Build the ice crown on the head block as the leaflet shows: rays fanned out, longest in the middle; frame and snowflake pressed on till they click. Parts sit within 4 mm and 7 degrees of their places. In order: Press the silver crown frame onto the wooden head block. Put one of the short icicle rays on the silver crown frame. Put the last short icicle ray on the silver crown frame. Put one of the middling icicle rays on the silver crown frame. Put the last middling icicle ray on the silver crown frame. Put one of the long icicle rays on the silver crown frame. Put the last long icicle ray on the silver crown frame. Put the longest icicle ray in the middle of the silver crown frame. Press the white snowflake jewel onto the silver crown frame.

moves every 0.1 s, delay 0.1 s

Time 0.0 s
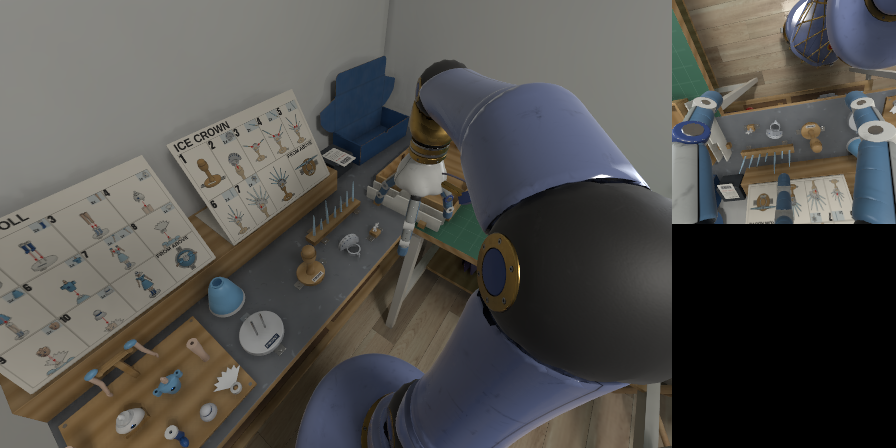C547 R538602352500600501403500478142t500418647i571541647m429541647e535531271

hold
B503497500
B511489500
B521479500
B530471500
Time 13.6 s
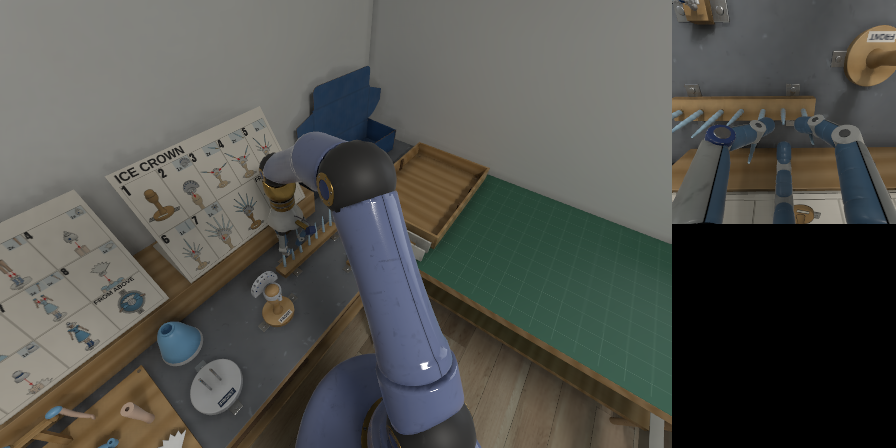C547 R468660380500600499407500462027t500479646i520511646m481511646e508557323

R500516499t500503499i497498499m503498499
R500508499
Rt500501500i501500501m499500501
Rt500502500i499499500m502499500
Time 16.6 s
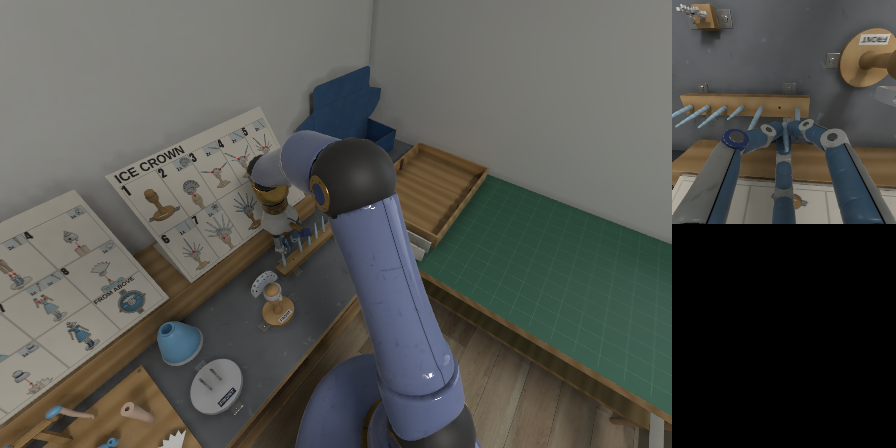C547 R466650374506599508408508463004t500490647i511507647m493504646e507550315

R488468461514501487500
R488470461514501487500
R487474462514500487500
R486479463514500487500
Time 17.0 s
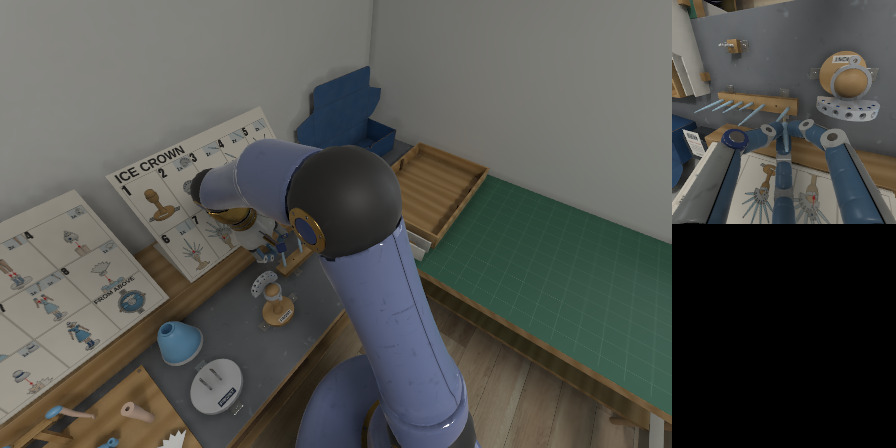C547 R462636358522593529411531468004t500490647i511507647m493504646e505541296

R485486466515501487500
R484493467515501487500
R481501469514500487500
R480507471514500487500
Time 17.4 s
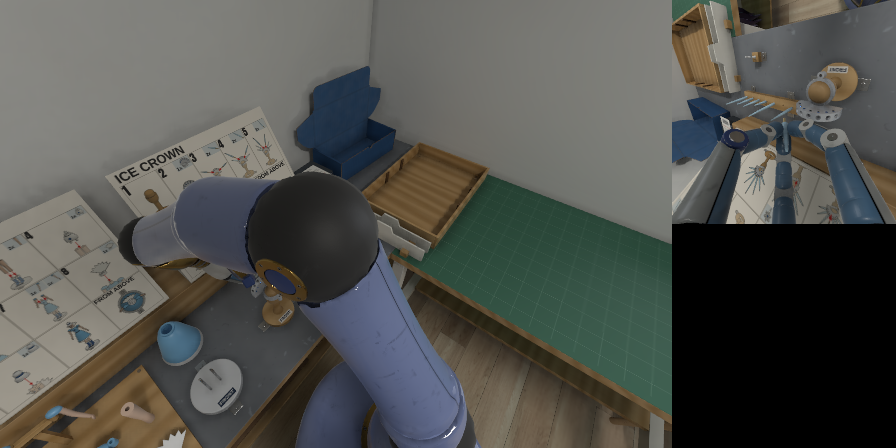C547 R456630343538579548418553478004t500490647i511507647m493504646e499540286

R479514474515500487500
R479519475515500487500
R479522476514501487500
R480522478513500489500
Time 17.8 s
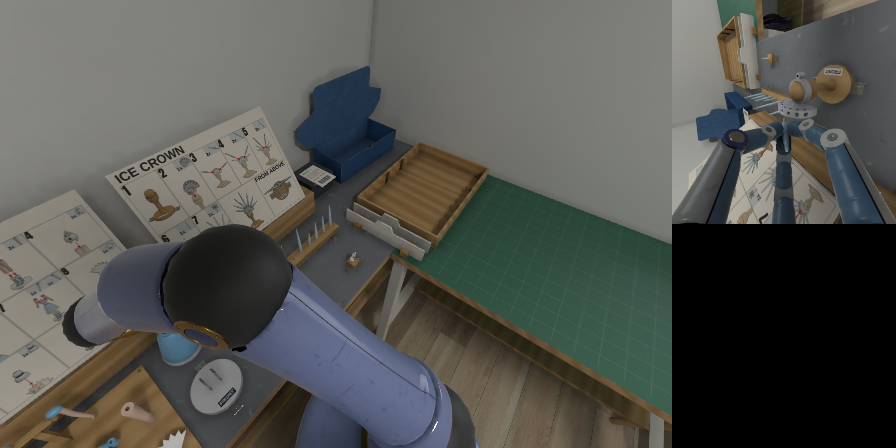C547 R447638330554555564432573495004t500490647i511507647m493504646e477554280

R485519484511500491500i494498497m503499498
R492515491508500493500
R499510500
R505506506
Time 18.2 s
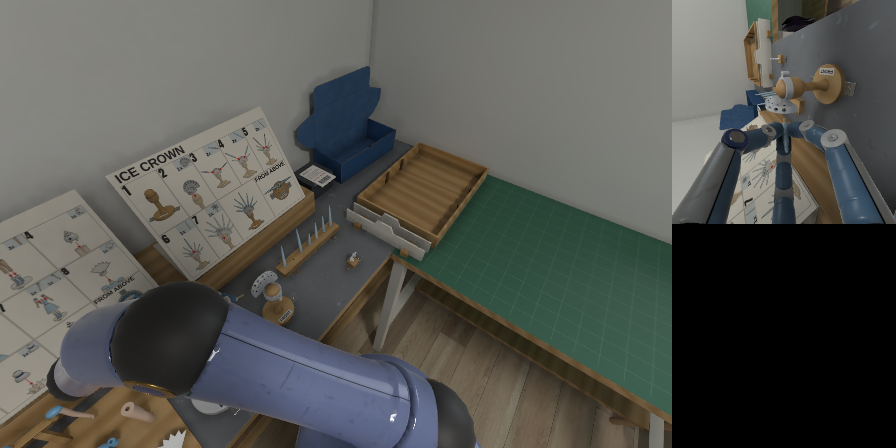C547 R443644326558541570440580504004t500491647i510508646m493504646e467565276

R505503506500500500500
hold
R500500500
hold
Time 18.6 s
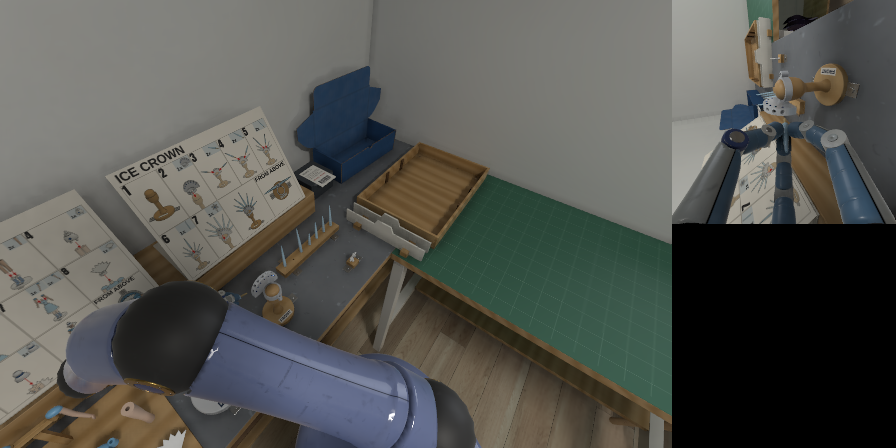C547 R444645328558541570440580504004t500491647i510508646m493504646e467565277

Ri496496498m504499499
hold
hold
R504500503498501501500
R507500505497503501500
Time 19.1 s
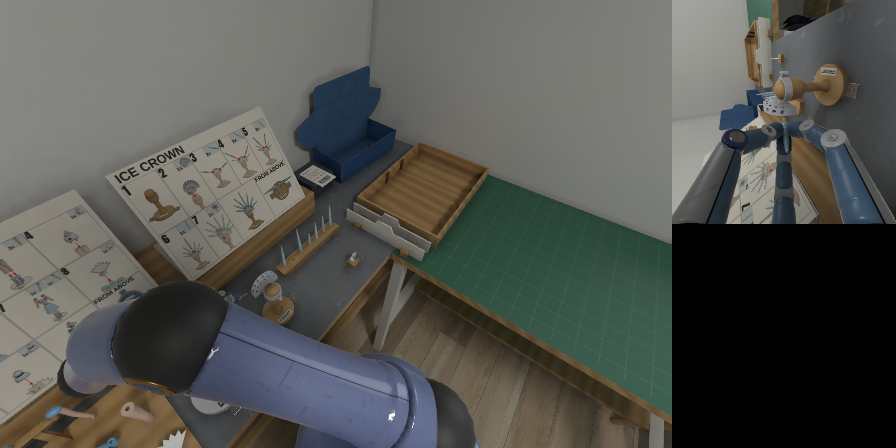C547 R444645328558541570440580504004t500491647i510507647m493504647e468564277

R507500505
R504501504
R502501502
R501501502
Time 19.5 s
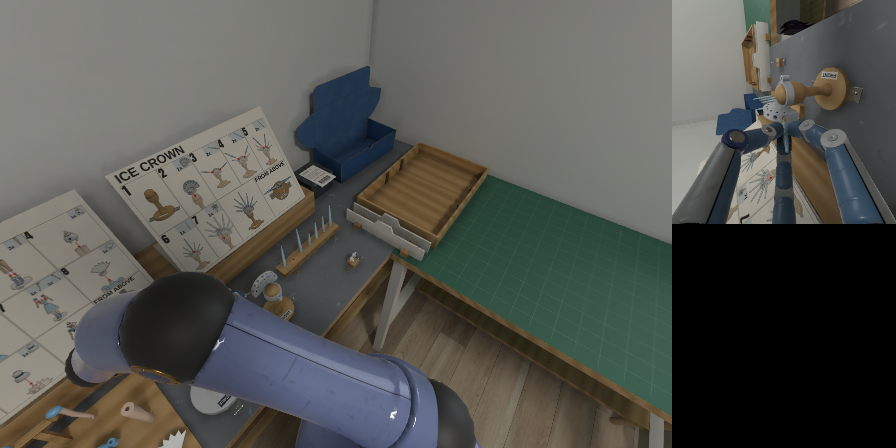C547 R446645330560543568439579503004t500491647i510507647m493504647e468563279

R502501502
R503501502
R502501503
R502501503
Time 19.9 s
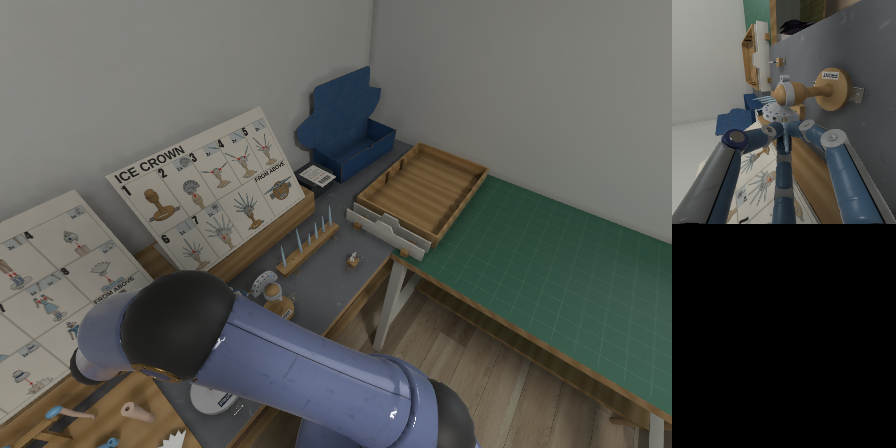C547 R447646331560543568439579503004t500491647i510507647m493504647e468563279

hold
hold
hold
R501500501499499501500
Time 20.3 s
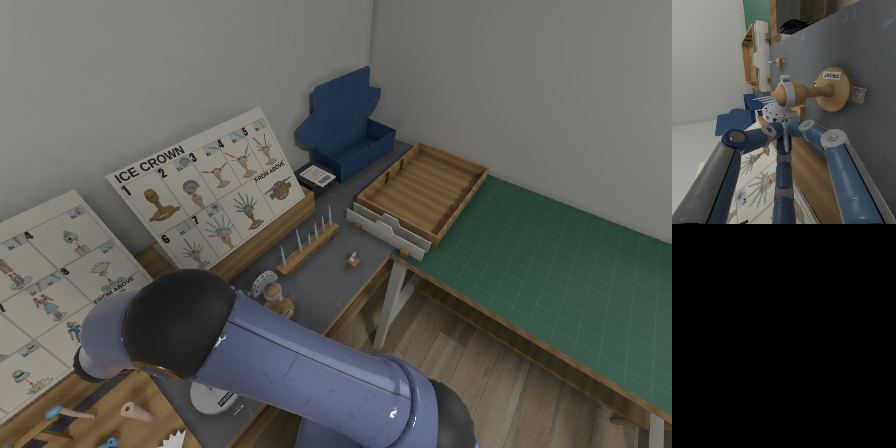C547 R448646331560543568439579503004t500491647i510507647m493504647e468563279

R503501502
R504501503
R503501503
R503501503
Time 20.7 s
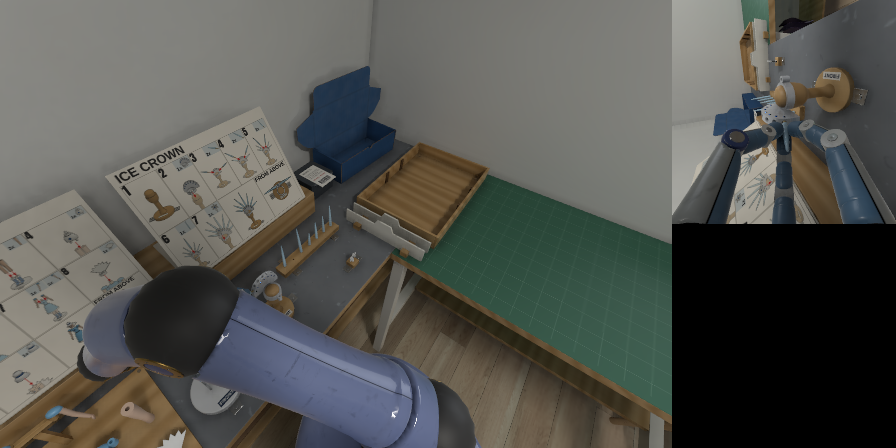C547 R449647332559544568439579502004t500491647i510507647m493504647e469562280

R502501502
R501501501
Rt500502499i496497498m502499499
R501500501t500501500i499499500m501500500
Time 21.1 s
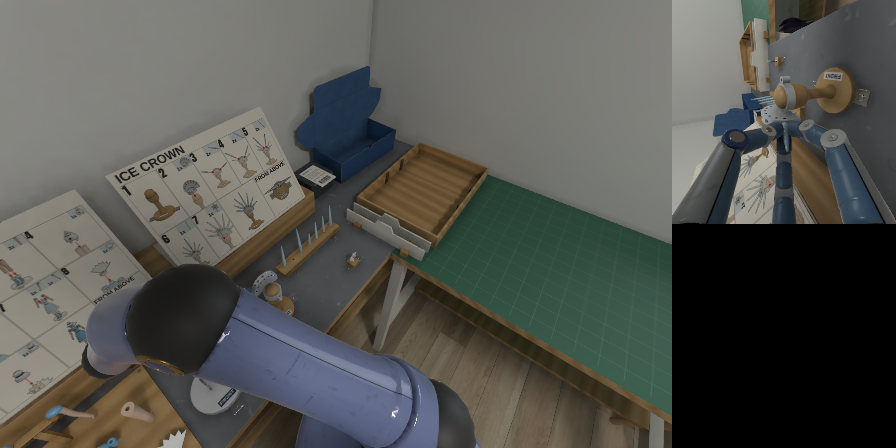C547 R449647333559544568438579502004t500491647i510507647m493504647e469562280

Rt500499500i501500500m499500500
Rt500499500i501501500m499501500
Rt500498500i502501500m498501500
Rt500497500i502501500m498501500
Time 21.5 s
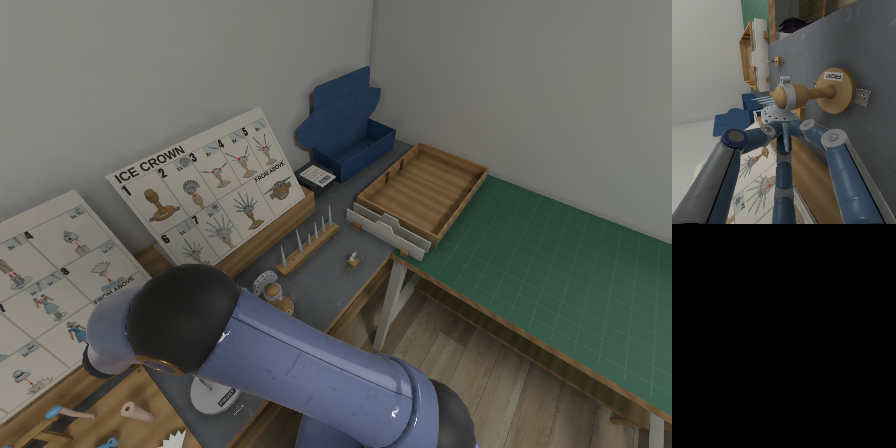C547 R449647333559544568439579502006t500489647i511508647m492505647e469562280

Rt500496500i503502500m497502500
Ri502500500m496503500
Ri500499500m496502500
hold
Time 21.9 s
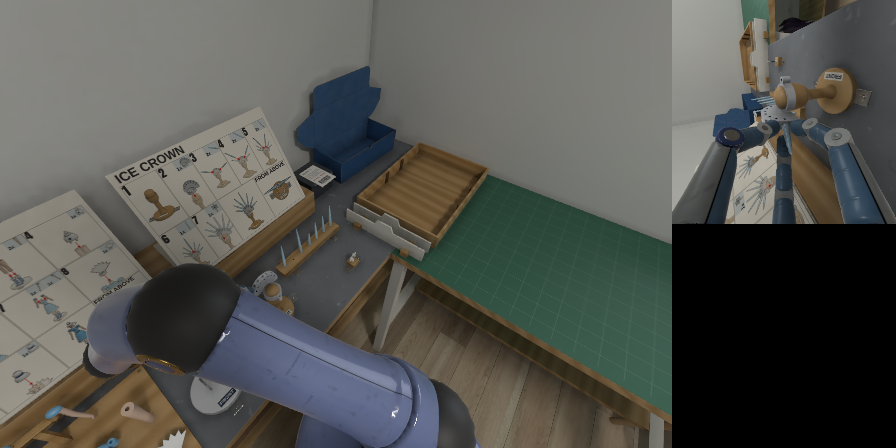C547 R449647333559544568438579502013t500486647i514509647m489506647e469562280

hold
hold
R492494491t500495500i504502500m496502500
R484486482500500501500t500494500i505502500m495503500
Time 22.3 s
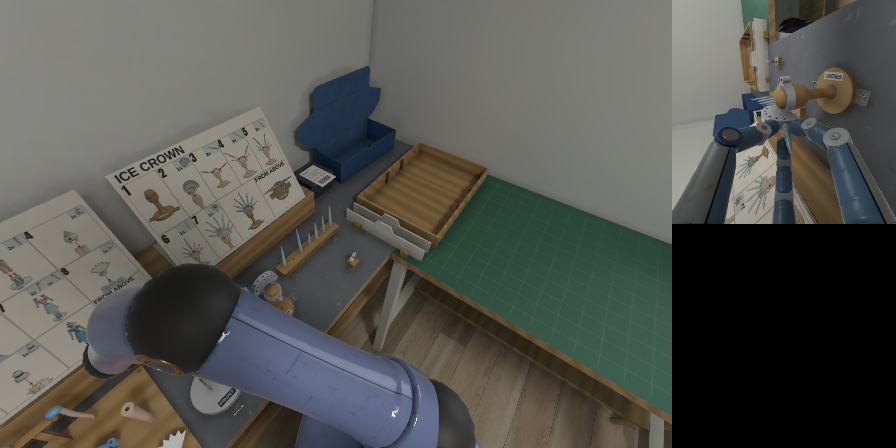C547 R449647332559544568439579502014t500485647i513508647m487508647e469562280

R486480482497500503500
R494478490493499506500
R513482510489500509500
R530489528487500511500
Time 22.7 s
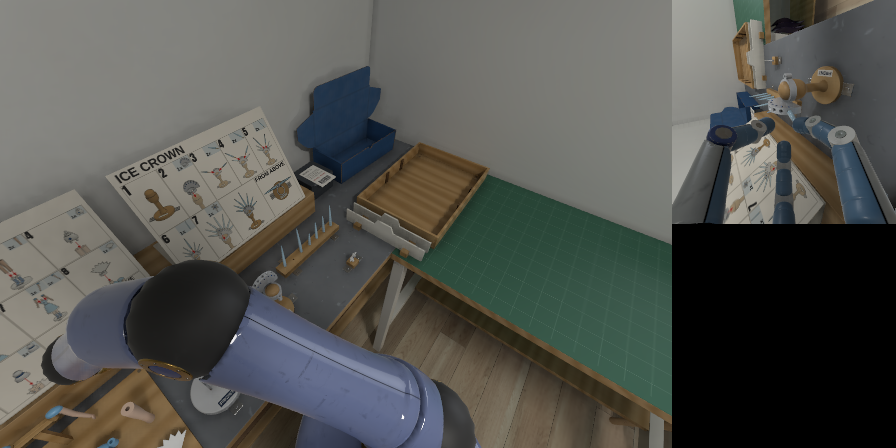C547 R445639327555553565433574496025t500479647i518510647m482510647e473558278

R537493537486500512500
R538493538485500512500
R536494539485500512500
R534496540486500513500
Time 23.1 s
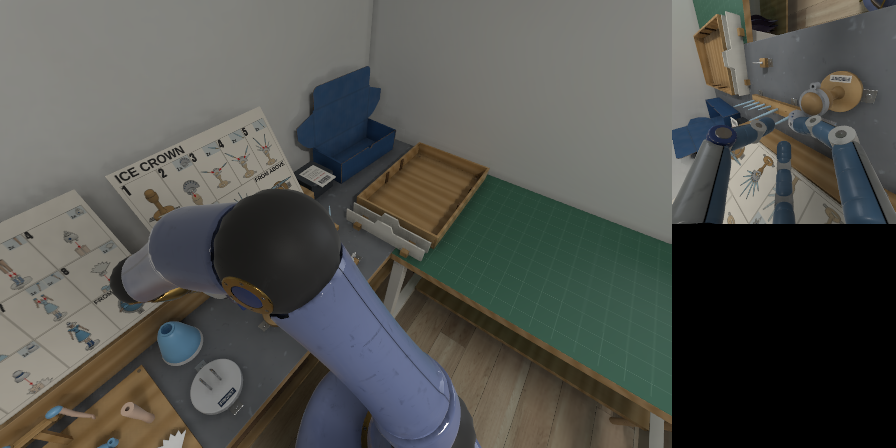C547 R460636343544574551422559481025t500479647i518510647m482511647e492544285

R530498541486500513500
R526499541486499512500
R522502543486499512500
R519504546486500512500
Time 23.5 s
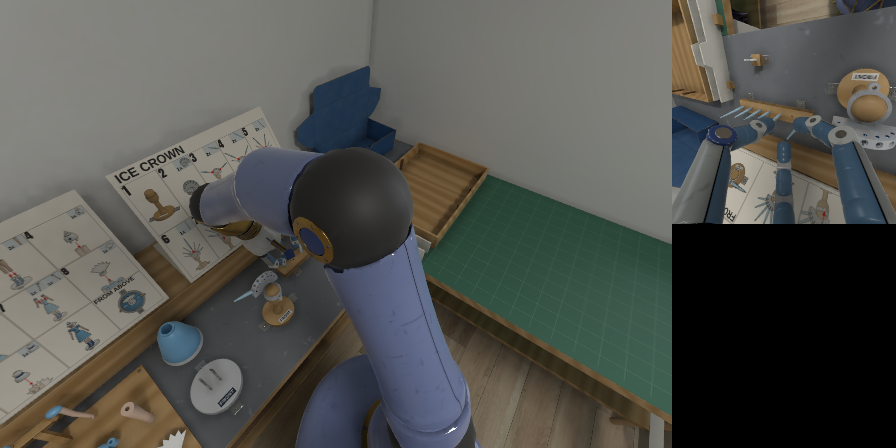C547 R472636363526592530412535469025t500479647i518510647m482511647e508540295

R515506547486500512500
R511508548486499513500
R509512548487499513500
R508517545488499512500
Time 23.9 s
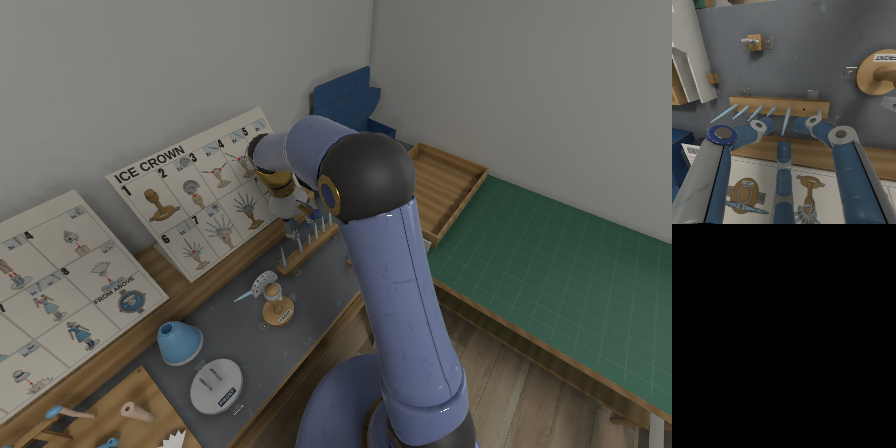C547 R477639382511599512408515464025t500479647i518510647m482511647e510545308

R506531532491499509500
R503544517495500505500
R501546506498500502500e495520518
R499541500
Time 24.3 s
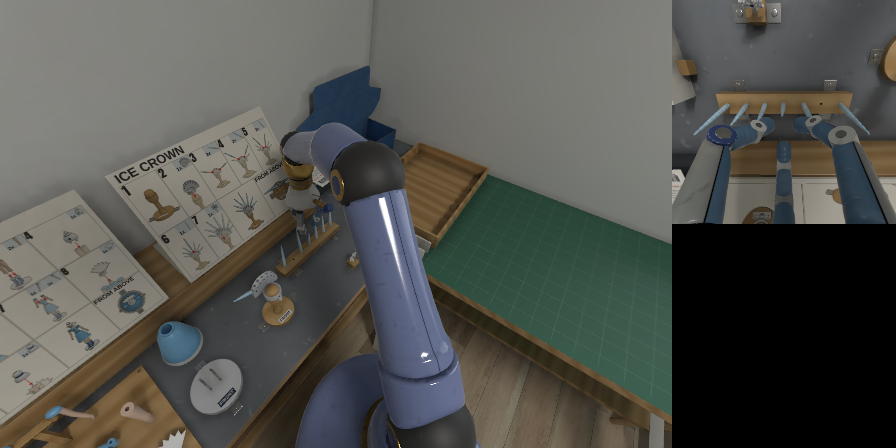C547 R479656394500600499407500462025t500479647i518510647m482511647e512560328

R499530499
R500519499
R500510499
hold
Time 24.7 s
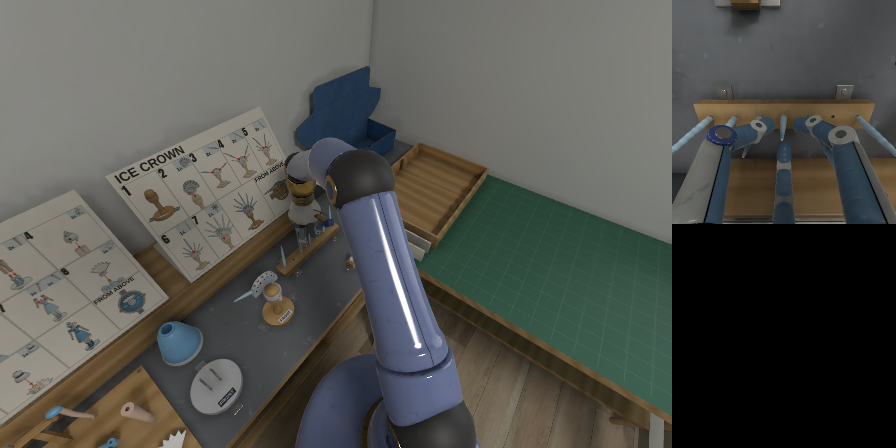C547 R479666394500600500407500462025t500479647i518510647m482511647e510564331

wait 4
R500500500
hold
hold
R502504500t500503500i496498500m503498500
R503508500t500506500i494497500m505497500
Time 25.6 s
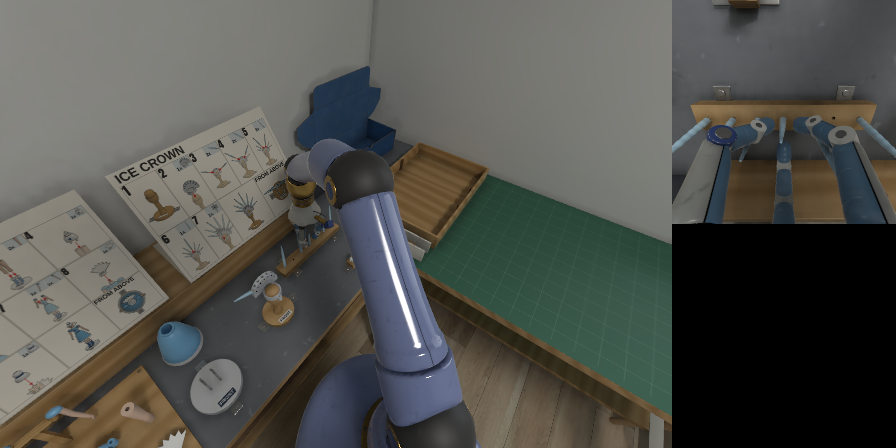C547 R478666394500600500407500462025t500479647i518510647m482511647e511564331

R502506500
Rt500506500i494497500m505497500
Rt500506500i494497500m505497500
R500500500t500506500i494497500m505497500
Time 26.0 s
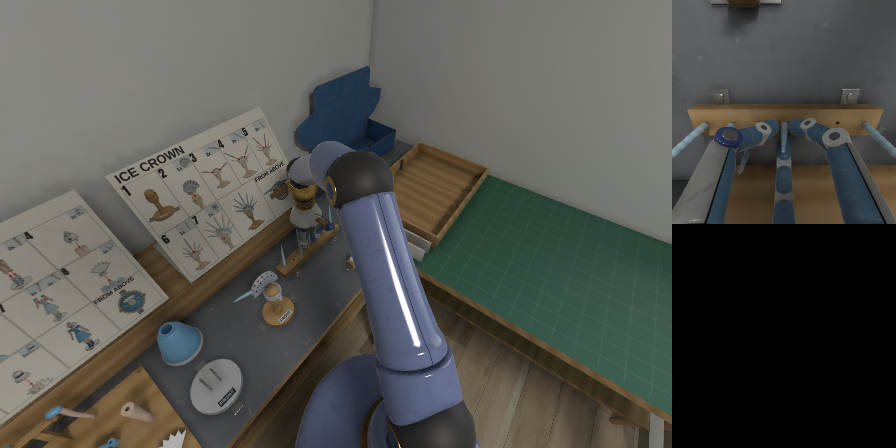C547 R479669394500600500407500462012t500486647i511507647m487507647e511565331

Rt500506500i494496499m505497500
Rt500502499i498498498m502499499
Rt500504497i494496496m505497496
hold
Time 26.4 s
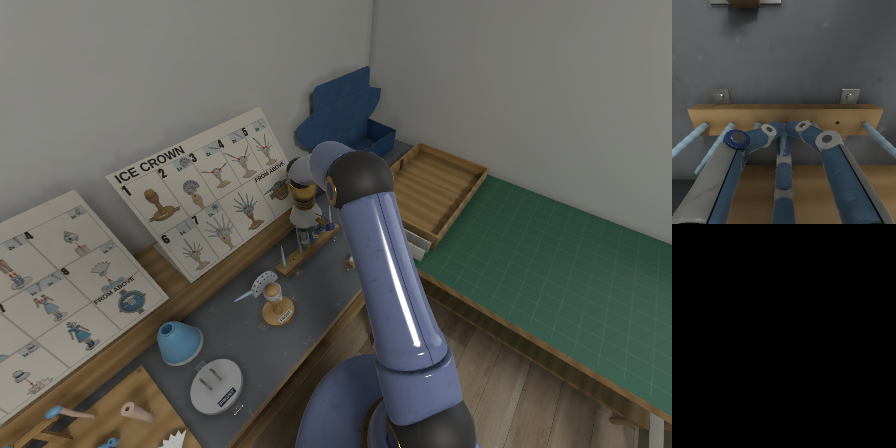C547 R479668394500600500407500462005t500490647i508505648m490506648e511565331

Rm505497497
Ri495497497
hold
hold
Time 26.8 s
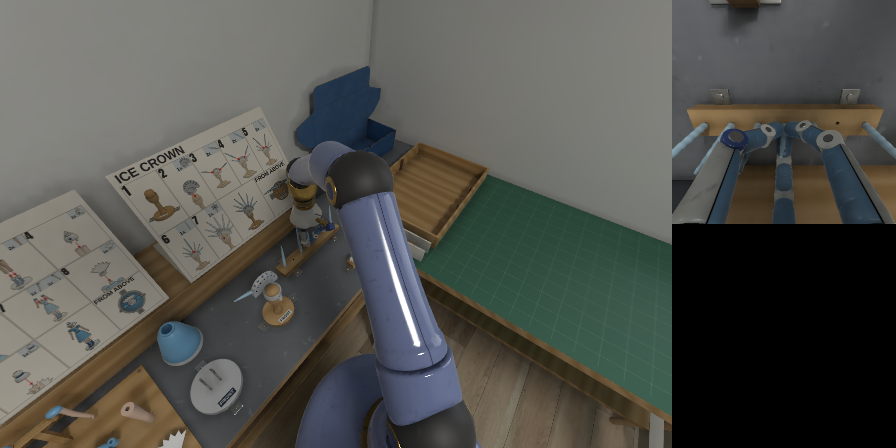C547 R479669394500600500407500462004t500490646i508505647m490506646e511565331

hold
R500487500
R501475499498500502500
R504476495493500505500
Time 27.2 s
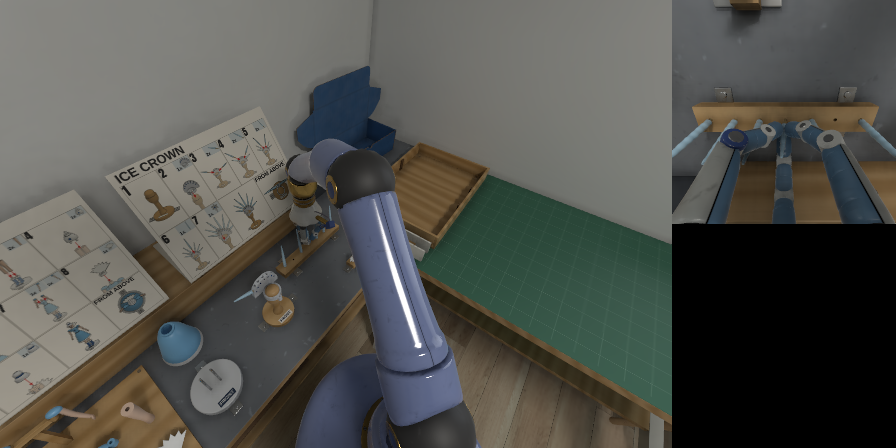C547 R479663394499600499407499462004t500490646i508505647m490506646e512562330

R508484493488500509500
R508488492486500511500
R509489491486500511500
R509490491486500511500
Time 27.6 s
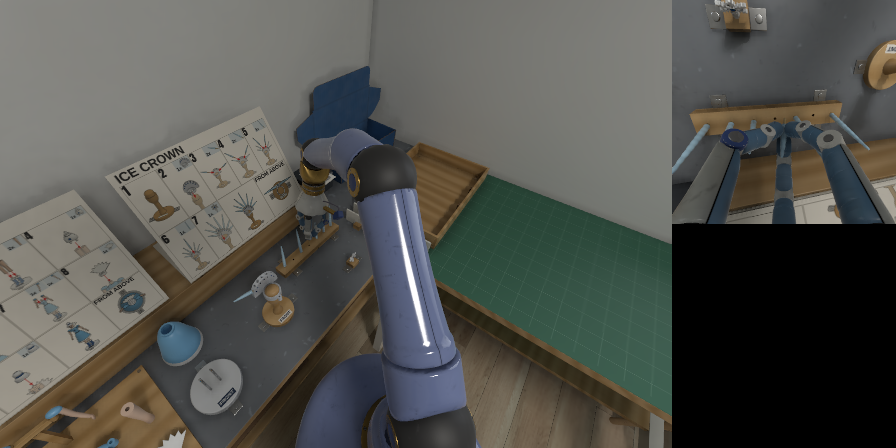C547 R482657389485597480409479464004t500490646i508505647m490506646e521563333

R508491491485500512500
R506491490485500512500
R504491489486500511500
R500491487486500511500
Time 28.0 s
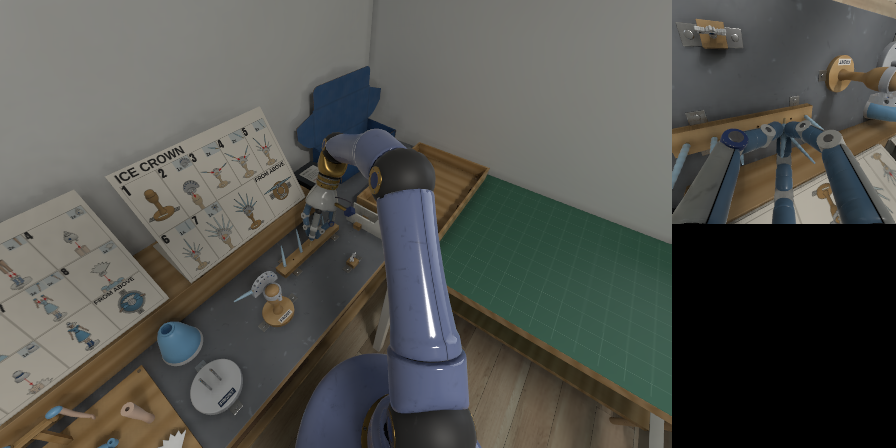C547 R484653385472588463414460470004t500490646i508505647m490506646e527567337

R497491485485500511500
R494492482485500511500
R490492481486500512500
R487493479486500512500
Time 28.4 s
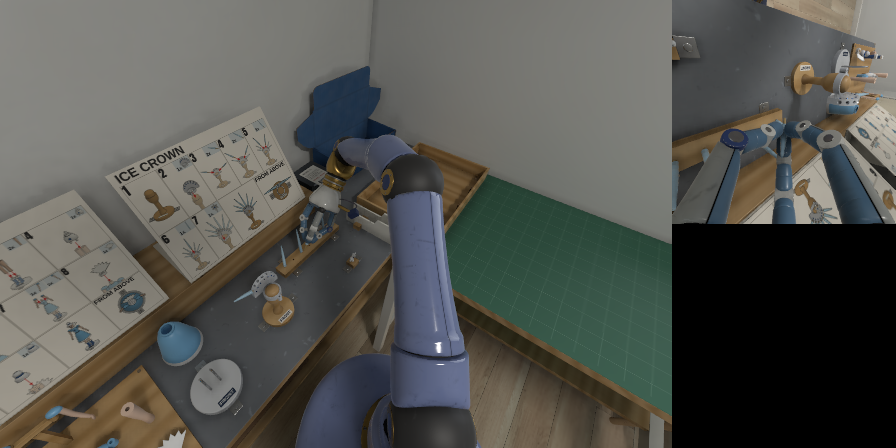C547 R481648376457570443423439482004t500490646i508505647m490506646e533573341

R485493478486500511500
R484493477486500511500
R484494479487500510500
R487496482490500508500
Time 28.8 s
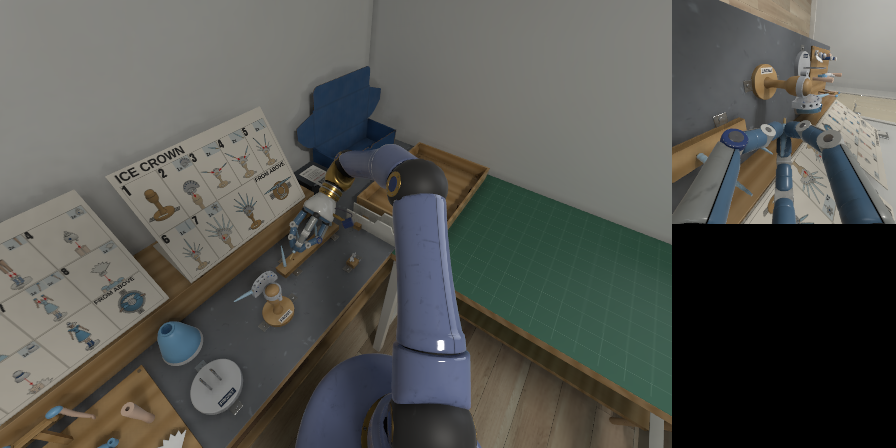C547 R475645367448552432433426495004t500490646i508505647m490506646e535575342

R489498486493500505500i495498498m504497498
R491501488
R493504491499500501500
R496503495
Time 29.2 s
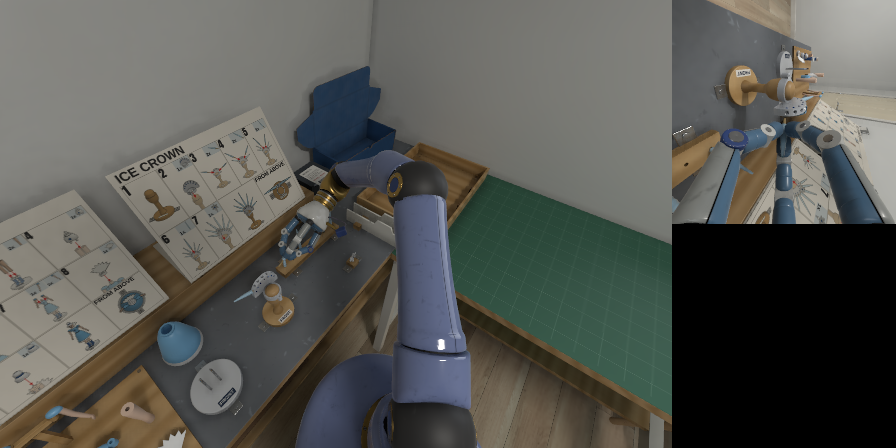C547 R471644361446543428437422501004t500490646i508505647m490506647e535577343

hold
hold
hold
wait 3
R498499496501500500500
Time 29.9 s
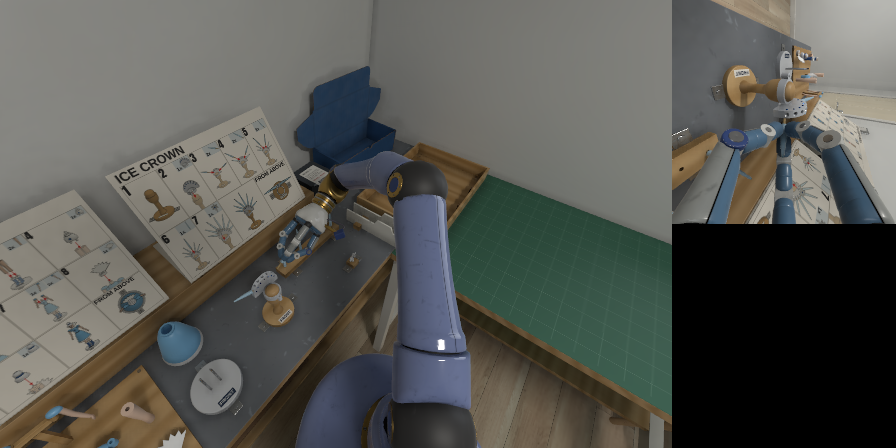C547 R470645360445543428437422501004t500490646i508505647m490506647e535576343

R497499493502501499500
R497500494
R498501496
R498501498
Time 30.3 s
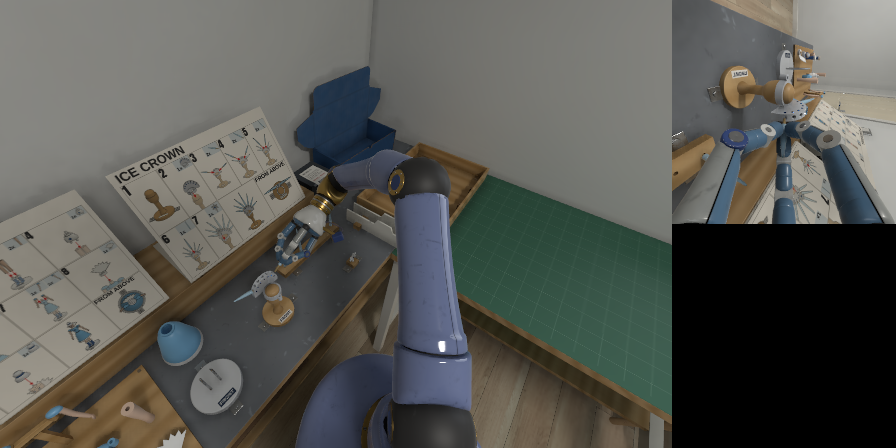C547 R469645358445544429437423501004t500490646i508505647m490506647e535574341

R498501498
R498501498
R498501498
R498501497
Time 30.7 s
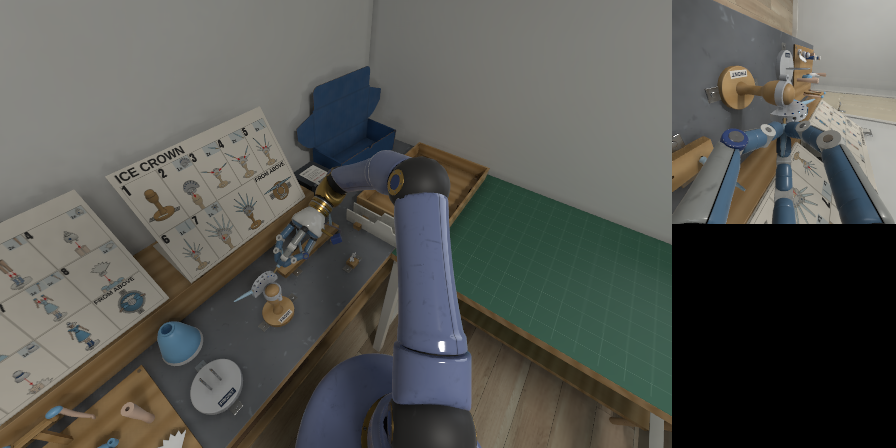C547 R468646357445544429437423501004t500490646i508505647m490506647e535574341

hold
R499500499
hold
hold
hold
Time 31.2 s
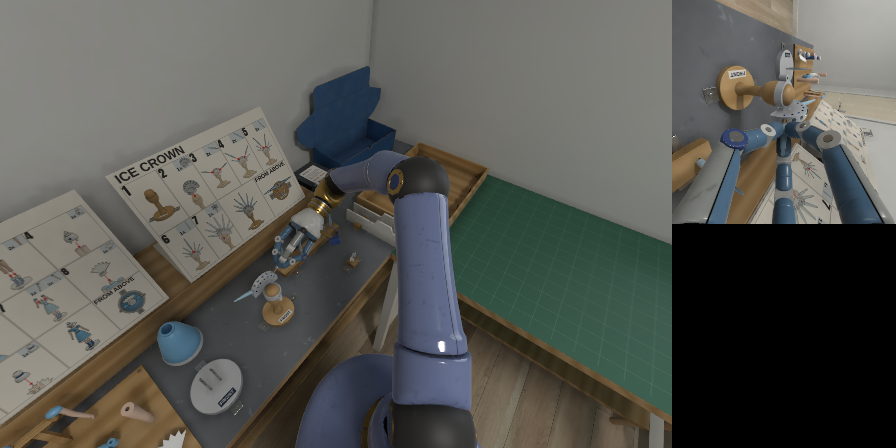C547 R467646356445544429437423500004t500490646i508505647m490506647e535574341

R500501497500502501500
R500502495501504502500
R499502496
R498502497
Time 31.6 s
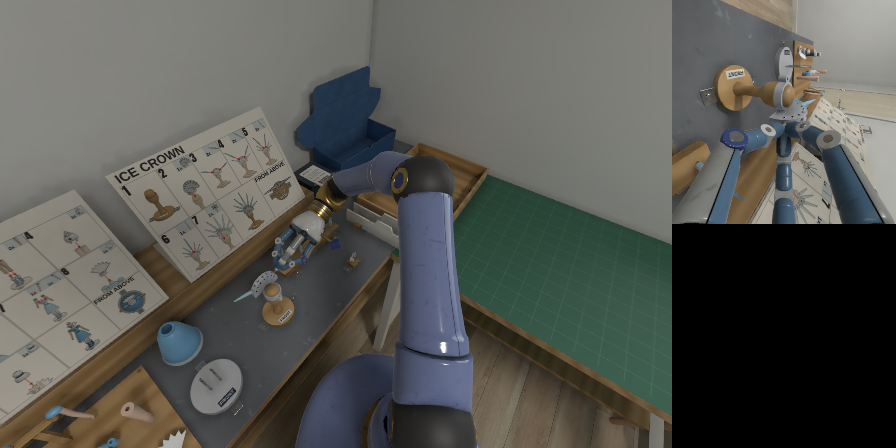C547 R467647355442544432438421502004t500490646i508505647m490506647e536572340

R497501497e496498499
R498500498e496498498
R499501498
R499501498t500502499i496498498m504498498
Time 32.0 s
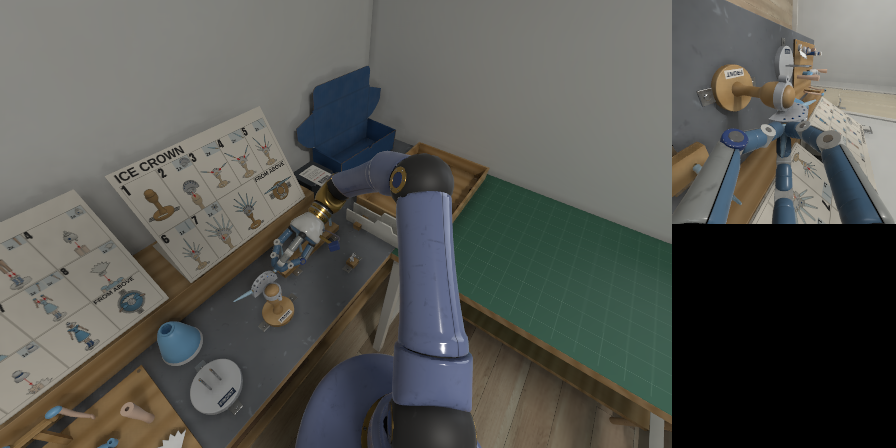C547 R466647354442544432438421502004t500490646i508505647m490506647e535571340

Rt500501500i499499500m501499500
Rt500499500i501500500m499500500
Rt500499500i501501500m499501500
Rt500498500i502501500m498501500
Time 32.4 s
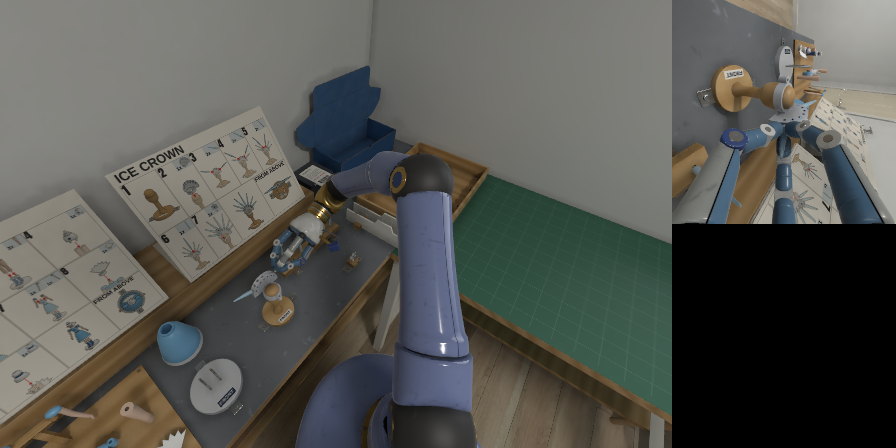C547 R466647354442544432438421502006t500489647i509505647m489506647e535571340

Rt500497500i503502500m498501500
Rt500496500i503502500m497502500
Ri504502500m499501500
hold
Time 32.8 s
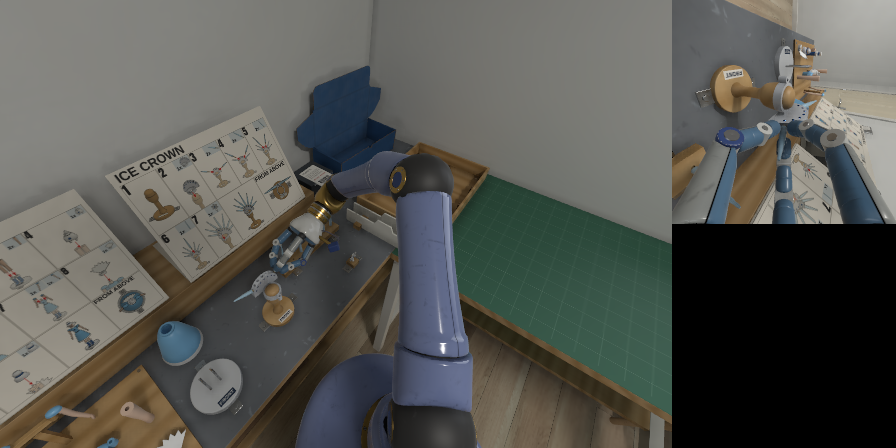C547 R466647354442544431438421502012t500486647i511507647m487508647e535571340

hold
hold
Ri500500499
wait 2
R506494509501501499500t500495500i505502500m496502500
R512488519504500497500
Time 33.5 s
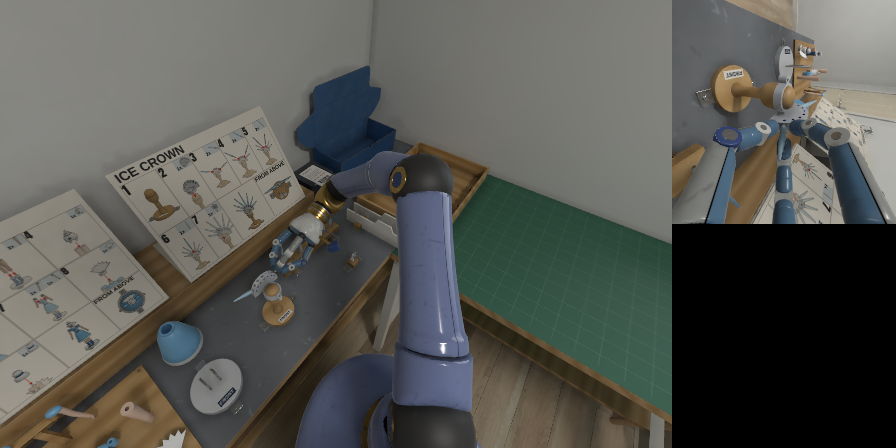C547 R467646355442545432438422502016t500484647i514508646m486508647e536571340

R511485523508500493500m496502500
R507485524512500490500
R505485524514499488500
R505485524514499488500
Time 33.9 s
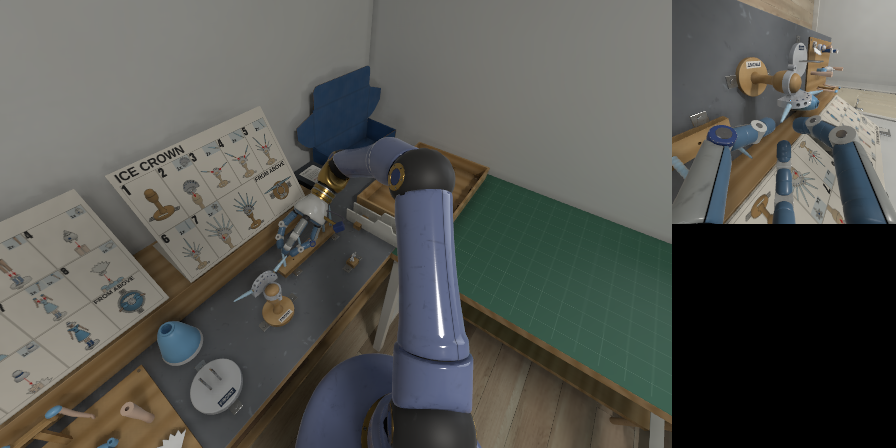C547 R471641365448560439429430491024t500480647i518510647m482510647e534567338

R504487523513499488500
R505489524514500488500
R505494524515500488500
R507501523514499487500
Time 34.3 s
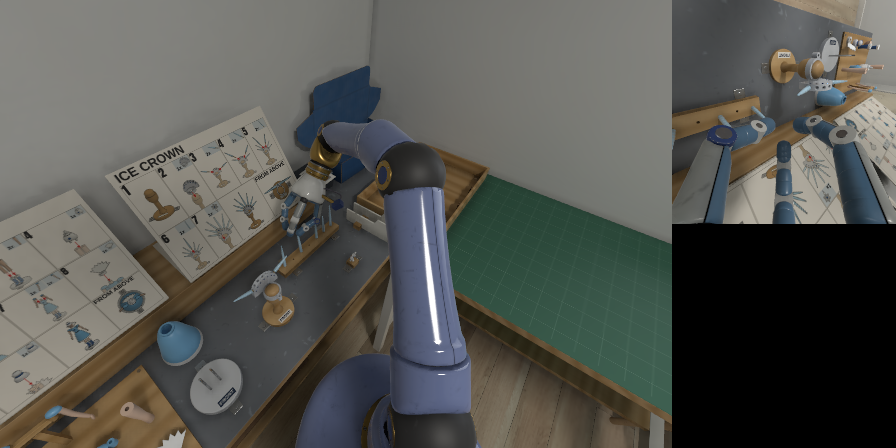C547 R473636378462582456417449476025t500480647i518510647m482510647e527562333

R507509523514499487500
R508515523514500488500
R510521522515500488500
R511528521515499488500
